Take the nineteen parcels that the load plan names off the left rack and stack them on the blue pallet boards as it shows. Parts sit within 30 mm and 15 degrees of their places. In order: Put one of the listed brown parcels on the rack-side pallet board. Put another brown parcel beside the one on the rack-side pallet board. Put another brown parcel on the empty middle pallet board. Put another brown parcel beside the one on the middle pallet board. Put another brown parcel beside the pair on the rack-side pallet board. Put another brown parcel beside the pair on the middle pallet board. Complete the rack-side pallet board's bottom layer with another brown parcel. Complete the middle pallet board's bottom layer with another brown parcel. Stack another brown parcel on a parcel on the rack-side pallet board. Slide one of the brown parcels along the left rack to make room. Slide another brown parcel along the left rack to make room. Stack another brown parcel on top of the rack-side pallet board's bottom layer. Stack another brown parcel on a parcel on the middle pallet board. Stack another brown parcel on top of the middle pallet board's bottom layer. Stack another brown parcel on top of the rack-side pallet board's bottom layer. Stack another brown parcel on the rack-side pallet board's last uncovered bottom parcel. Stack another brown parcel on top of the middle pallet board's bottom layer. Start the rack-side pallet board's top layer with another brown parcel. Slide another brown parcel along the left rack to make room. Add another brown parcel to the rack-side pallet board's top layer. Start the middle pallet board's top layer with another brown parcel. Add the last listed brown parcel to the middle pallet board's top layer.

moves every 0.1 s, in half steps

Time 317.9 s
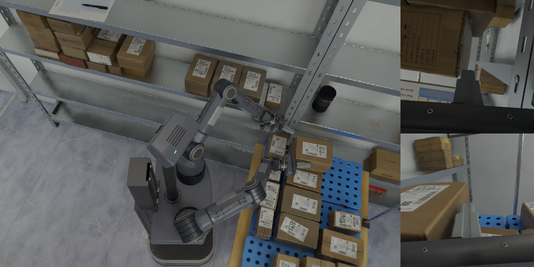C561 R660898421600495496496499400000e571854367 L643895469588533467533506594000e539817484

R505494525 L456480508
R506492533 L462478506
R506492538 L462478506
R504492537 L462478503
R503492531 L464480502
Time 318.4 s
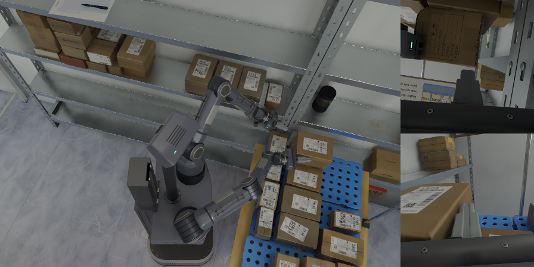C561 R662897429600495496496499400000e569860373 L632890472588533467533506594000e531810483

R498494513 L477486501
R487494498
R456492501500498500500 L494498498
R427488508 L491498499
R407486519 L488498499
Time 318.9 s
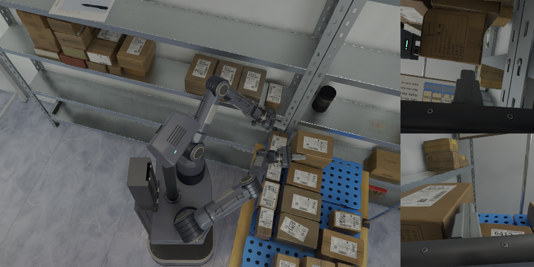C561 R652895432600495497497499400000e568855373 L629889472588533467533506594000e528808482

R407486519 L490496500
R413484518501500503500 L490496500
R418478514501500506500e482458512 L488490499
R432466507503500517500 L488478499500502500500
R446454502505498528500 L488466499500504500500
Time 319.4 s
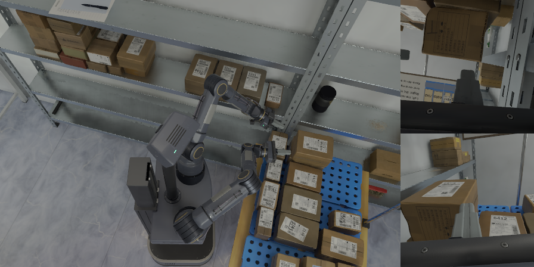C561 R632889436600503498498500400000e564844375 L627886473588534466534506594000e526806482

R455448498508496534500 L487462498501506498500
R454446500508496534500 L487460498501506498500
R454448500508496534500 L487460501500506500500
R456452501507496532500 L487462501
R470466499505498521500 L490474500500504500500
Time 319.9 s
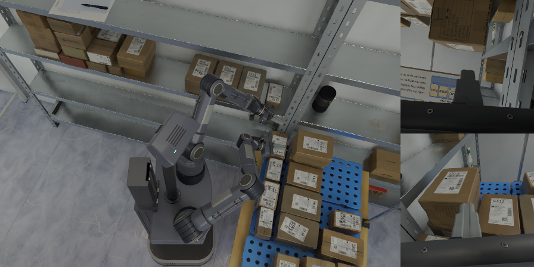C561 R622878436595530502501506400000e563827364 L624877473587533463538506592000e521801478

R488488497502500508500
hold
hold
hold
hold
L499496494
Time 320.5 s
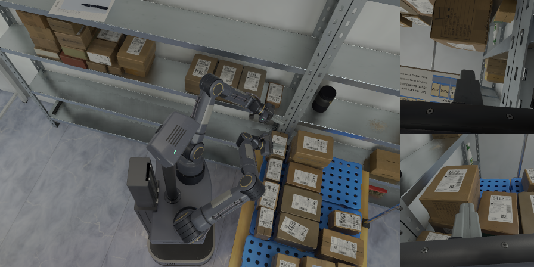C561 R620876436594534503500507400000e563826363 L624877473586533462539506592000e521801478

R499496497 L497496493
hold
hold
hold
R499476484 L493476485
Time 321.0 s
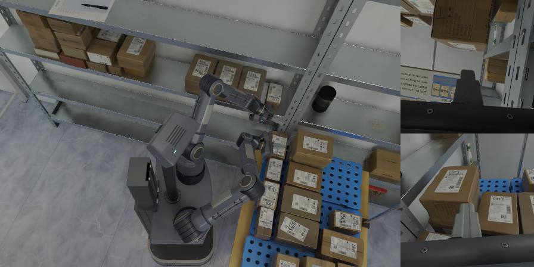C561 R621876436594534503500507400000e563826362 L624876473586533462539506592000e521801478

R500450468 L486450471
R501418450 L478418451
R501398438 L471398439
R503390432 L468390434500498500500
R504398430501496498500 L467400431500494500500
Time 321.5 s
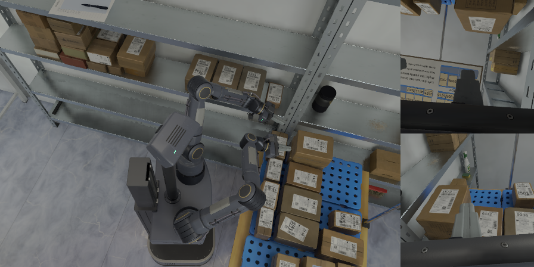C561 R622853422594533503501507400000e560813348 L618854459587533463537506593000e507790465

R507434430501486496500 L467440431500486500500
R507468430502476494500 L467482431500478500500
R508490432500474493500 L469506435499474502500
R502496448501478496500 L473512450499478502500
R500500461501482496500 L477514463499482502500
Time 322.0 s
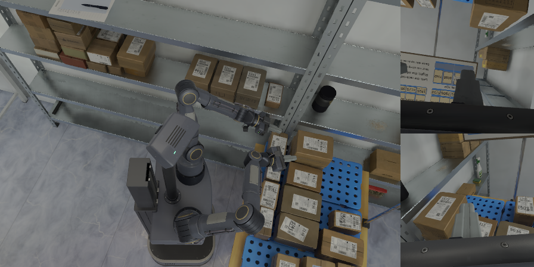C561 R623847407593529521520507402000e555804324 L611851444592534479520506598000e493786456

R500500468501486496500 L483512469500484500500
R501502470501486496500 L484510470500486500500
R501500467499486497500 L484512470499486502500
R501500467499486497500 L484510470499486502500
R500500468501486496500 L483510469500484500500
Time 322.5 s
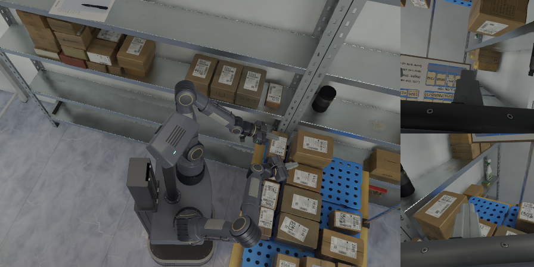C561 R624848399591526532532506405000e550803312 L607854437593535491507507599000e491785454

R499502466501484496500 L482512466500482500500
R500502461501482496500 L480514465499482502500
R501500460501482496500 L478514465499482502500
R500502461502482497500 L478514465499482502500
R499502463501482496500 L478516465499480502500e562520545
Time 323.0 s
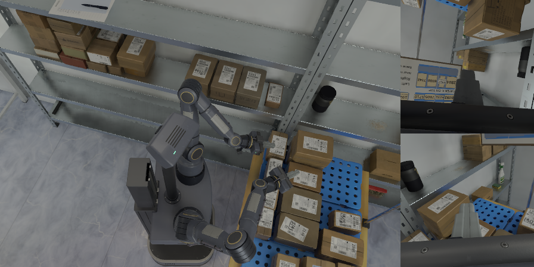C561 R624848390586523545545506411000e545803298 L602857428593535504493508599000e496786458

R501502457502480494500 L477518460499478502500e594530557
R501502452502478494500 L473520458499476502500e623540550
R500502464501484496500 L479514464500484500500
R498500482499492497500 L489506485500492500500
hold
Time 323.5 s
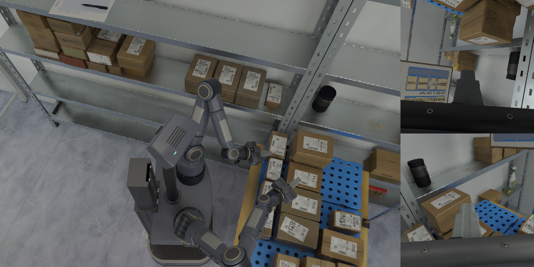C561 R625849381580519557558504418000e541808286 L598861420591537518478508597000e517793467

R496498502
hold
hold
hold
R499500502 L499500502
hold
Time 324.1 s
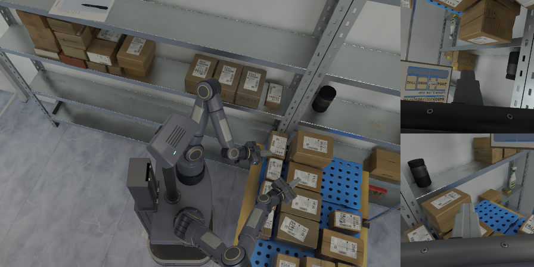C561 R625849381580519557558504418000e541808285 L598861420591537517478508597000e517793466

L499500502
hold
R497498501
B500500502
B498501510
B495503522
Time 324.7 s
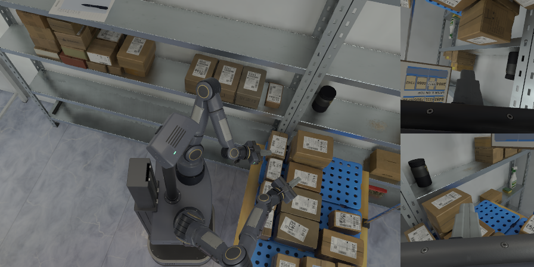C561 R625849383579519558558504419000e542808286 L598861421591537518477508597000e516793467

B491505536
B488506549
B486507559
B484507567
B483508574
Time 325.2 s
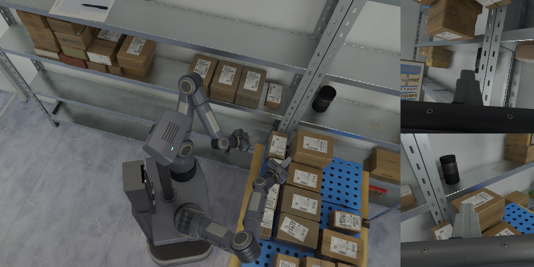C561 R615849412568519571572504431000e551808301 L582861445586537534460508591000e493793474

B482508578
B481509581
B481509580
B482509576
B484508569
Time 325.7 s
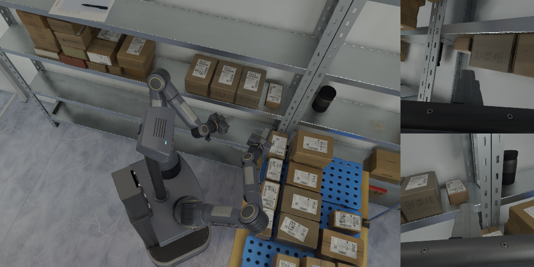C561 R591849451545519587588504453000e560808327 L550861473574537557437508577000e457793478

B485507562
B488506551
B491504539
B494503528
B497501513
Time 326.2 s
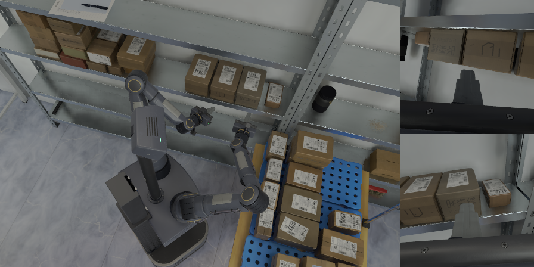C561 R572849470531519593595504468000e562808344 L528861486563537568425508565000e435793475

hold
hold
hold
hold
R486498503500496500500 L493494510493494488540
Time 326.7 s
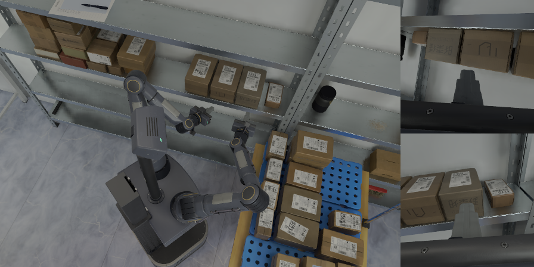C561 R571849472529519594595504470000e562808345 L526861486562537569424508564000e434793474

R475498507500492500500 L486490524484488477540
R462498513500488500500 L480484540473482462540
R451498515500484500500 L474478552466478450540
R447498517500482500500 L470476557464476444540
R447498517500482500500 L472478556464474446540
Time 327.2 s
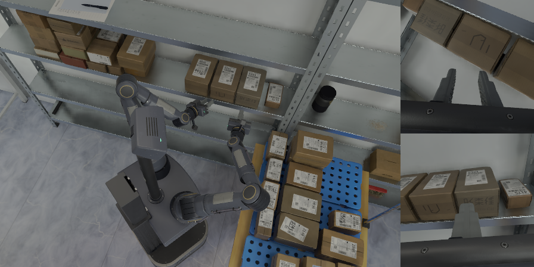C561 R562849475519519596598504480000e564810347 L522857497563531571425548545040e425789463

R447496517501482498500 L473478557462474445529
R447498517501482498500 L472478558462474445500
R447498517500480500500 L469478559462474442500
R445496516500480500500 L470478557462474442500
R445496516500482500500 L469478559462474442500
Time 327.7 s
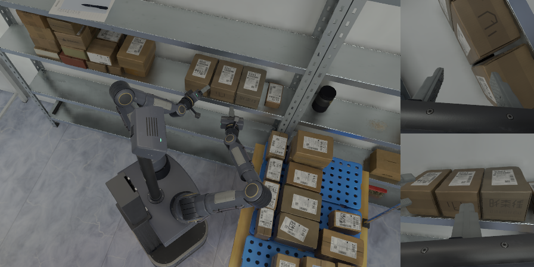C561 R549849480503519598600504497000e566812351 L515852512560526576453588507069e423786452

R448498515500484500500 L471478560464474446500
R459498513500486500500 L483482571469480457500
R470498508500488500500 L497488583478486468500
R483500503 L511496600488492482500
L524500611
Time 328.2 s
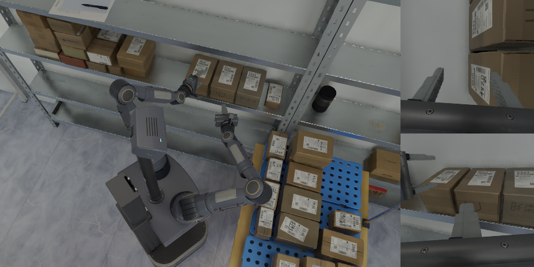C561 R540849483492519598600504508000e568814355 L513849533556524579486597480069e423787459

L527502609e503546606
L528502601
L518502576
L513502545
L506500516
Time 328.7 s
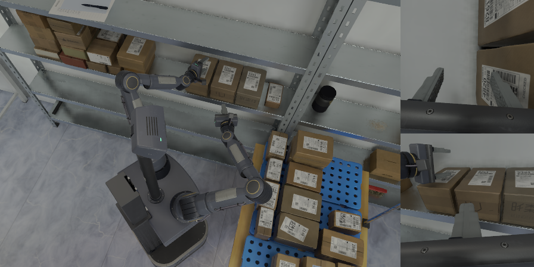C561 R539849483492519598600504508000e568814355 L518850555556524579486597480069e424797478

hold
hold
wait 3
L498496496
R498498496
hold
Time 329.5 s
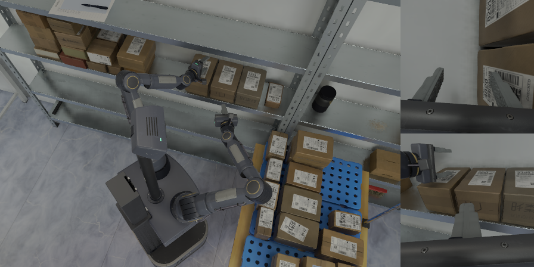C561 R539849483492519598600504508000e568814354 L519850556556524579486597480069e424797479

hold
R498498499 L499498497
hold
L499502497
L499508497
L498512496
L497510498
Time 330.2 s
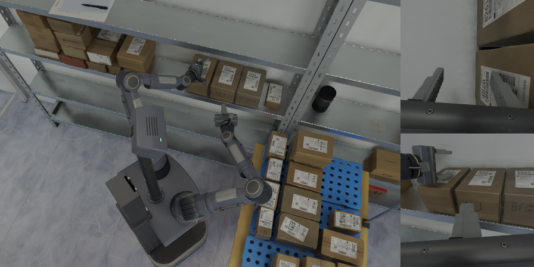C561 R539849483492519598600504508000e568814355 L519851556556524579486597480069e424798480

L498510499
L498512499
L498498499
hold
hold
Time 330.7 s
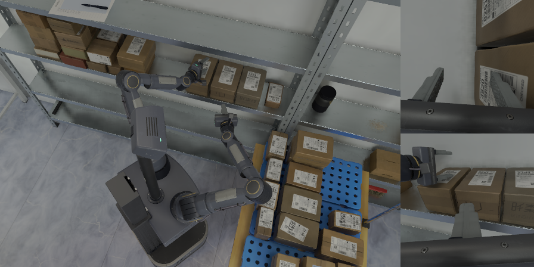C561 R539849483492519598600504508000e568814355 L519852556556524579486597480069e424798480

hold
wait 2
L499506497
L495514497
L479516503
L460514509
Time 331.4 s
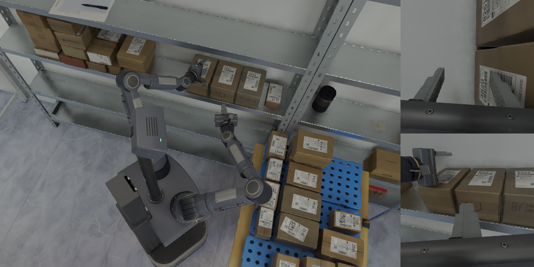C561 R539849483492519598600504508000e568814355 L518852556557523579487597482067e424799481

L442514514
L445514513
L447514514
L448514513
L445514513
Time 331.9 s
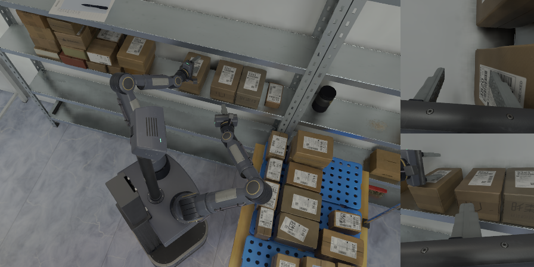C561 R539849483492519598600504508000e568814355 L506852559557522579487597482067e418797476

L443514512
L443514512
L448510513
L463494508
L478480504
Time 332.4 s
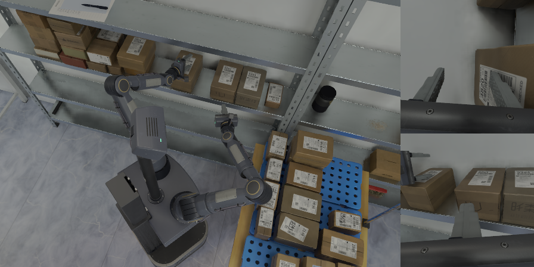C561 R539849483492519598600504508000e568814355 L494852562557523579487597481069e413796471

L493478500
hold
hold
L498498496
R502498497 L501498496
R521500490 L517496490
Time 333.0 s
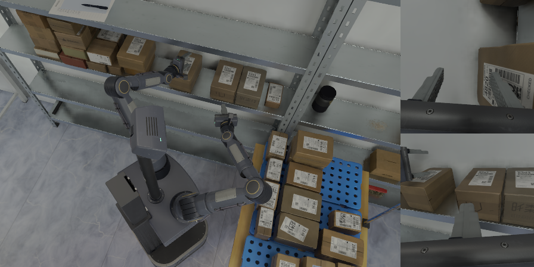C561 R539849483492519598600504508000e568814354 L494850563556524579486597480069e414794468

R546500483 L537496482
R580500472 L565496472
R601500465 L581496466
R610500464 L591496463
R610500464 L592496461
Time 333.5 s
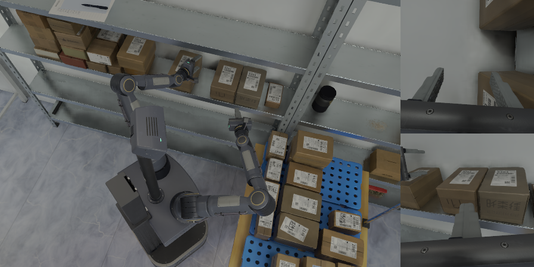C561 R560849477492519598600504508000e572821343 L510849556556524579486597480069e421794473

R595500468 L591496463502498501500
R577500473 L591498463e543526551
R546500483 L595500461500500500500e549530556
R516498494 L596502459
L598502460
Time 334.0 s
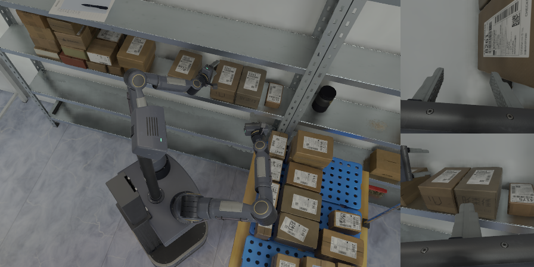C561 R576849471492519598600504508000e575827336 L532849548555524580486597480069e433800485

R498498499 L596504462
L587504472
L571504488
L542502509
L518502520
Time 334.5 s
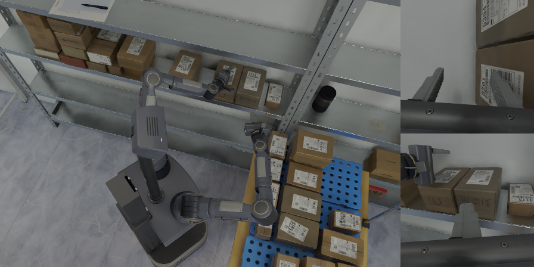C561 R577849471492519598600504508000e575827336 L555851542555524580486597480069e450807493

L501500516
hold
hold
L498498499
hold
L498504499
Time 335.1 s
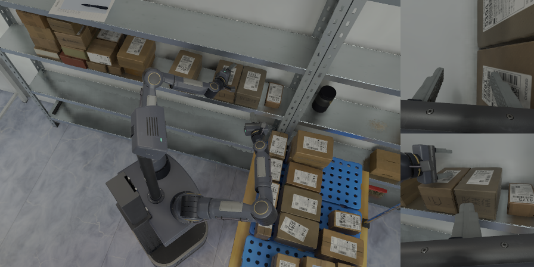C561 R576849471492519598600504508000e575827336 L556851544556524580486597481069e450808494

L498508499
L498510499
L498510499
L497510498
L498498499
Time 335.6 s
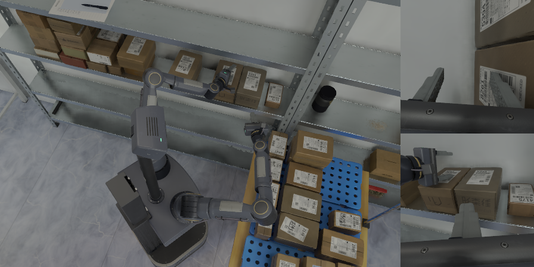C561 R576849471492519598600504508000e575827336 L556853544556523580486597481068e451809494

hold
hold
hold
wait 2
L497508498
L494514498
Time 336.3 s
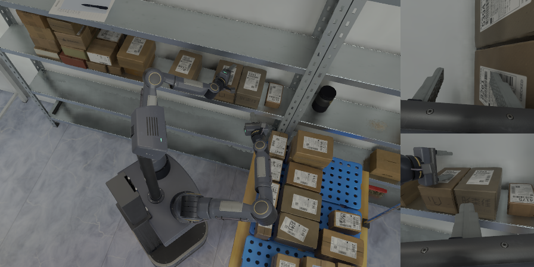C561 R576849471492519598600504508000e575827336 L556853544556524580486597481069e451809494

L479516503
L463516508
L448514513
L443514516
L443514519
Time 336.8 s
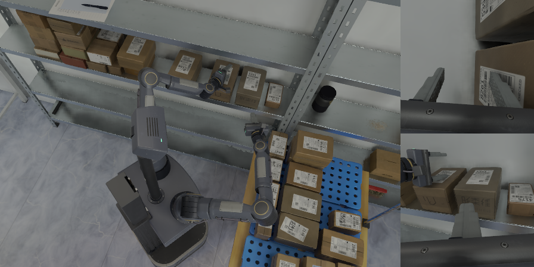C561 R577849471492519598600504508000e575827336 L549853545557522579487598482067e445807493

L447512517
L462496513
L477480509
L491478503
hold
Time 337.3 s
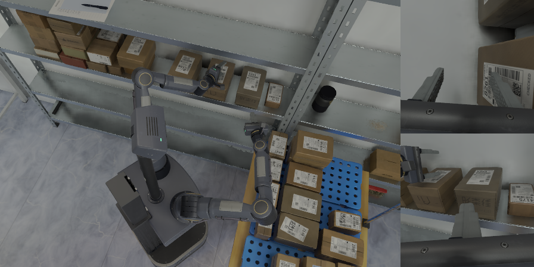C561 R576849472492519598600504508000e575827337 L542850548556524579486597481069e439803489

hold
hold
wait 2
L498500499
L497500501
hold
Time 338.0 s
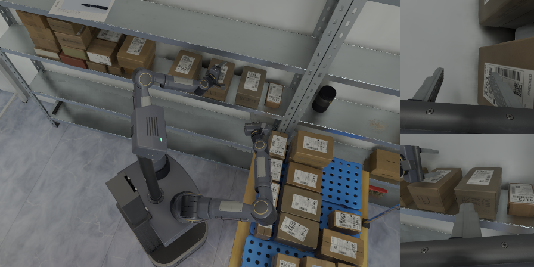C561 R576849471492519598600504508000e575827336 L542850548556524579486597480069e439803489

hold
hold
R514504505 L500498478507502512460
R532512510503502499500 L503500453515506525460
R554520517506504499500 L507500422522512539460
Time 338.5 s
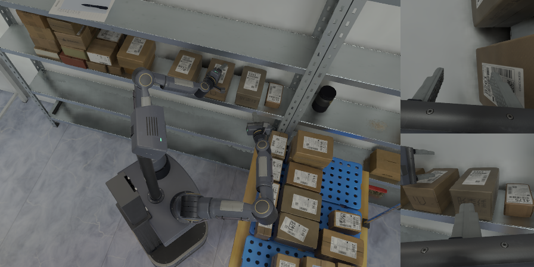C561 R581851473493518598600503507000e576829338 L543850542555525580474596487064e440801487

R567526522508504498500 L508500404528514551500
R575528525509504497500 L509500395531514558460e522478471
R574528526508506498500 L510502397530514559460e526486479
R566528531508506498500 L511506403531516560470
R553530536511506498500 L512514416531516560500
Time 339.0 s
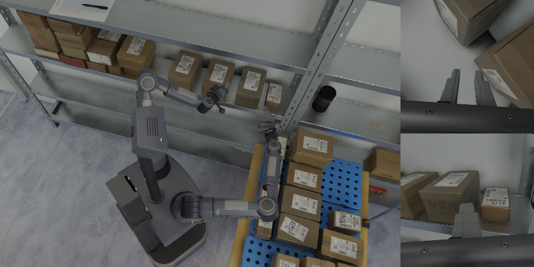C561 R598857480497511599600502503000e583846345 L545851519552530580434574515021e446796480

R524530546512508496500 L516536448531514558500
R496532558514510497500 L524554475531514558500
R480532564514510497500 L526564494531516558500
R476532563515510496500 L527562496529516556500
R481526550514508497500 L521550495526512547500
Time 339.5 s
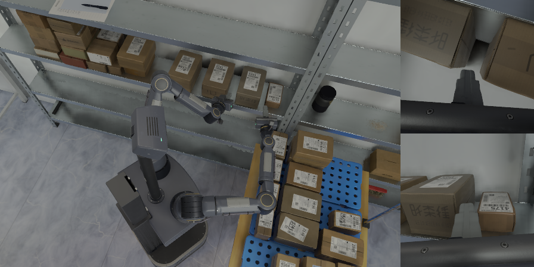C561 R598867496505498600600499495000e585866358 L552866512546534582411520541000e461801482

R482520536511506498500 L515538496520510535500
R491508516 L507518497509504518500
L499506497503502507500
hold
R498498499
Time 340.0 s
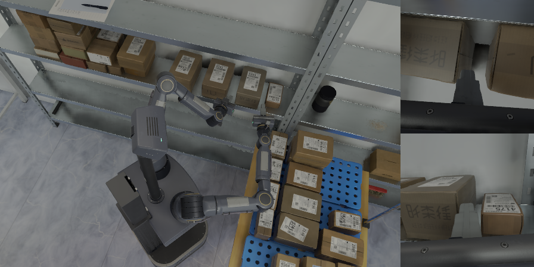C561 R597869499507495600600498493000e584876363 L554869511545534583411507545000e467803482

R499498502 L499498504
R503498517 L505498518
R509498533 L509498533e501514516
R514498551 L514500551
R514498561 L514500561
